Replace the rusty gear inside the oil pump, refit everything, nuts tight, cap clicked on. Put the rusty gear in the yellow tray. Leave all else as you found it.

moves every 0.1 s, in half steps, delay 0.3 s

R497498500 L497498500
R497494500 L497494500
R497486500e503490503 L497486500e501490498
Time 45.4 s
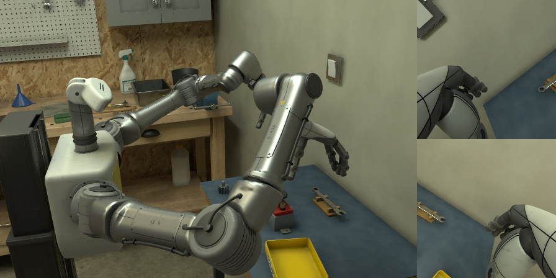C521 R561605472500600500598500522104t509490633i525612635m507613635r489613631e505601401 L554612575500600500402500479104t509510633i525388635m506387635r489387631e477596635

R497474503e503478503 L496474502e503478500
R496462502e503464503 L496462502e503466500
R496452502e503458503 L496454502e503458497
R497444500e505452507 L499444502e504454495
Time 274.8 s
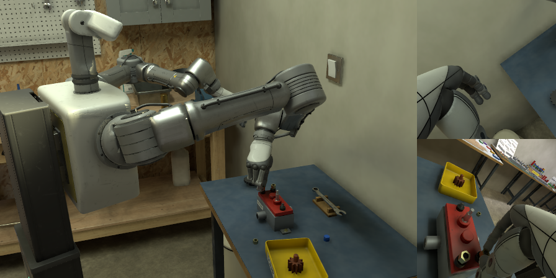C521 R536648529497600493449492414001t518538621i519562623m507548568r488546560e553560483 L517622606500600500404500472068t512492634i525407636m507407635r489457571e418577650

Rt499507498
Rt500505499i501496498
R498500499500500500500t500502499i500498499
Rt500499500i500501500
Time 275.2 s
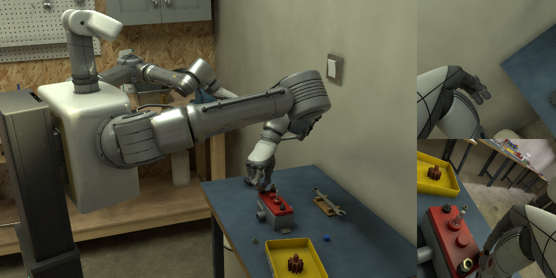C521 R536648529496600495437493423001t518537622i519562623m507548568r488546560e554560480 L517622606500600500404500472068t512492634i525407636m507407635r489457571e418577650

hold
Rt500499500i500501500
Rt500499500i500501500
R498496499t500497500i500503500
R498486499t499497500i499503500
R498474496i499504500m500499503r500499503
R496452489500504500500m500499506r501498506e496468489
R493440478500508500500m500500508r501498508
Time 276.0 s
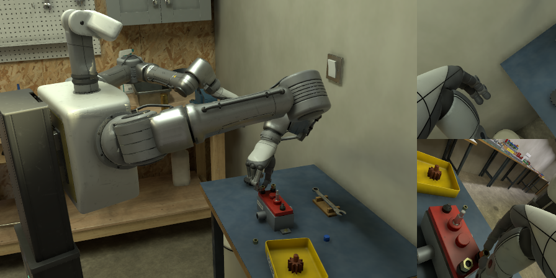C521 R536648529496600494437493423007t517534622i519565623m507548568r488546560e554560480 L517622606500600500404500472068t512492634i525407636m507407635r489457571e418577650

R487452447500518500500i500501500m500500507r500498507
R483478415499528502500m499500506r500499505
R480494397499534502500
R478500393500536500500
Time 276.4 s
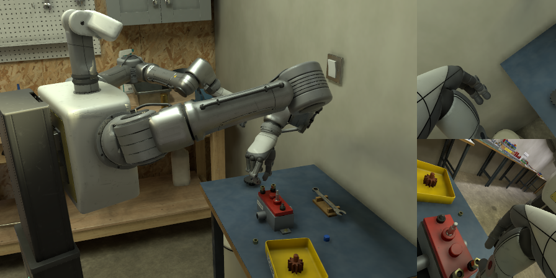C521 R536639528496600495435494424009t517533622i518569623m507547573r489544566e553554477 L517622606500600500404500472068t512492634i525407636m507407635r489457571e418577650

R477504394500538500500m500500501r500500501
R478514400499536502500
R480536409499532502500m500500501
R482558425499526502500e489522430
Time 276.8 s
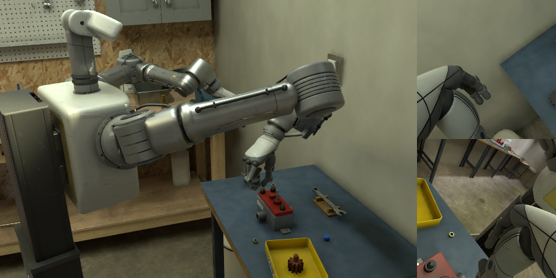C521 R532637506496600496418494443010t517533622i518570624m506547579r489543571e553551448 L517622605500600500404500472068t512492634i525407636m507407635r489457571e418577650

R489572451500518503500
R494572474
R498556490500502500500
R497536497
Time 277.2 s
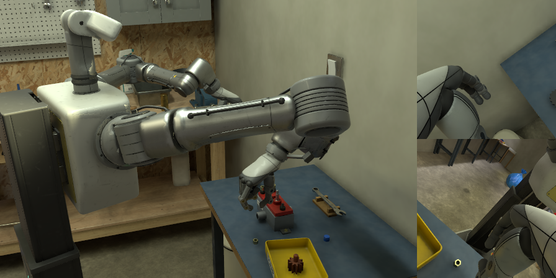C521 R528644490494600497408494460009t517533622i518570624m507547580r489543571e551553433 L517622605500600500404500472068t512492634i525407636m507407635r489457571e418577650

R497516500
hold
hold
hold
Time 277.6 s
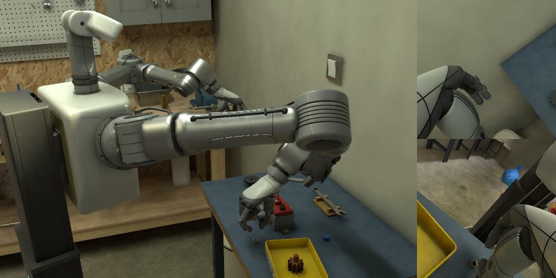C521 R528656487493600497407493464009t517533622i518570624m507547580r489543571e552559432 L517622606500600500404500472068t512492634i525407636m507407635r489457571e418577650

hold
hold
R497498500
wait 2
R497510503
R497522503
R496534502500498500500
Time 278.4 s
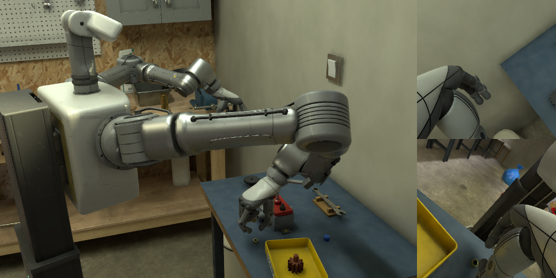C521 R527657487494600498407493464009t517533622i518570624m507547580r489543571e552560433 L517622605500600500404500472068t512492634i525407636m507407635r489457571e418577650

R497538500
R497534500
R497524500t500501500i500498500
R498512499t500504500i500495500
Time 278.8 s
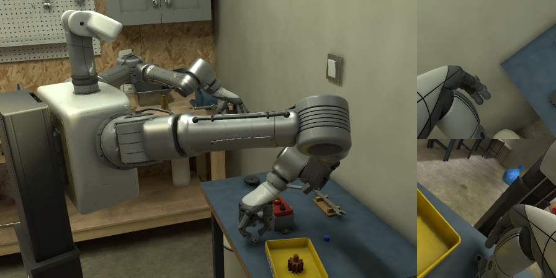C521 R527663487493600497407493463009t517533622i518570624m507547580r489543571e553564435 L517622606500600500404500472068t512492634i525407636m507407635r489457571e418577650

hold
Ri500495500
Rt501504501i501495500
Ri501495500
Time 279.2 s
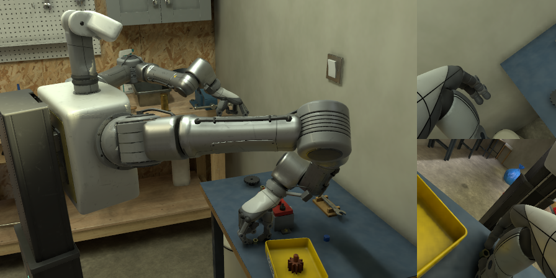C521 R527666488494600497407493463005t517535622i518567624m507547580r489543571e554566436 L517622605500600500404500472068t512492634i525407636m507407635r489457571e418577650

Rt500501500i500498500
Rt500501499i500497498
Rt500504498i501494497m500500497r500500497
R497498500t500507498i501493497
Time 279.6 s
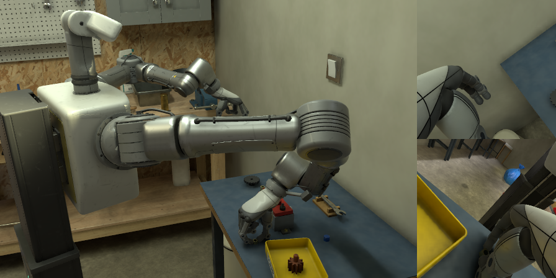C521 R527666488494600497407493463002t518538622i519564624m507547580r489543571e554566436 L517622606500600500404500472068t512492634i525407636m507407635r489457571e418577650

R497488500t500507498m500500496r500500497
R497472500t501507498m500500497r500500497
R498448499t500507498i501493497m500500497r500500497e494466495
R498424499t500507498m500500497r500500497
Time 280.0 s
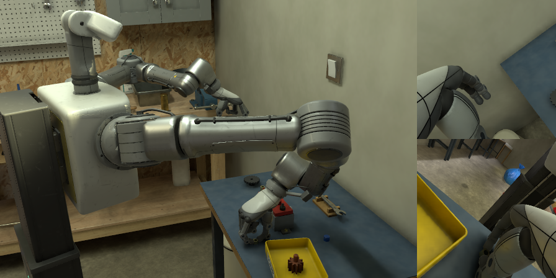C521 R527666488494600497407493463001t518538622i519563623m507547577r489543569e554566436 L517622606500600500404500472068t512492634i525407636m507407635r489457571e418577650

R499406502500498500500t500507498m500500497r500501497
R503400505499494502500
R519406518499478502500t500507498m500500497r500501497
R537420531497460500500
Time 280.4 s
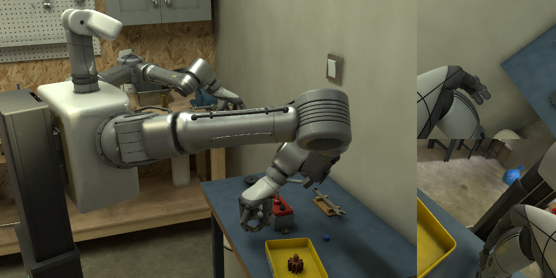C521 R527652488494600498407494463000t518538622i519563623m507547573r489544564e551557432 L517622605500600500404500472068t512492634i525407636m507407635r489457571e418577650

R551448545498448499500t500507498m500501497r500501498
R557474551498440499500e515486597
R558490552498436499500e513494603
R555502549498438499500m500501499r500501499e511504596
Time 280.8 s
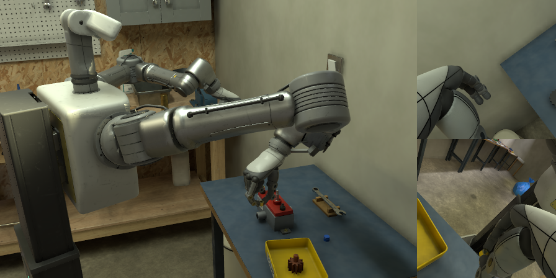C521 R533636492494600496416493446000t518538622i519563623m507547570r489545562e551551435 L517622605500600500404500472068t512492634i525407636m507407635r489457571e418577650

R546528542498450499500e510516582
R534552528498464499500
R517556514500480497500
R505546504501492498500
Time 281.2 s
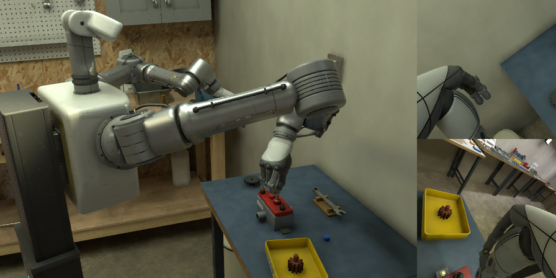C521 R545635502496600494446493416001t518538622i519563623m507548568r489546560e553549453 L517622606500600500404500472068t512492634i525407636m507407635r489457571e418577650

R498532499
R498520499501504498500
R498510499501532498500
R498502499500562500500
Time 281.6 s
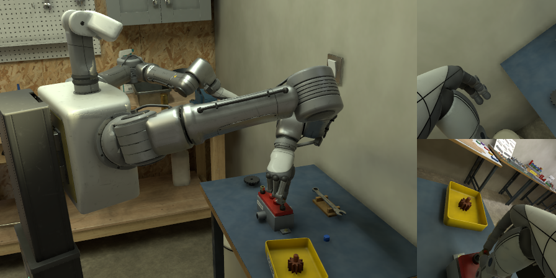C521 R548647505497600493457493410001t518538622i519563623m507549568r489546560e555555462 L517622606500600500404500472068t512492634i525407636m507407635r489457571e418577650

R501500498500578500500
R501500498500580500500e502516454
R500500500501580498500
R498500499501576498500
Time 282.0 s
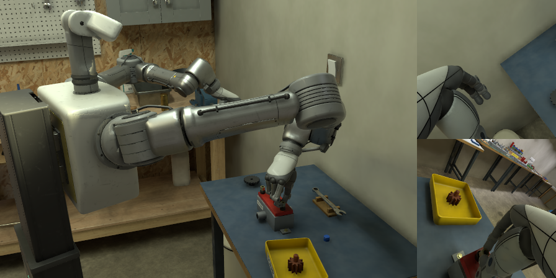C521 R548648505495600494428493431001t518538622i519563623m507549568r489546560e556559456 L517622606500600500404500472068t512492634i525407636m507407635r489457571e418577650

R498500499502550501500
hold
R498498499
hold
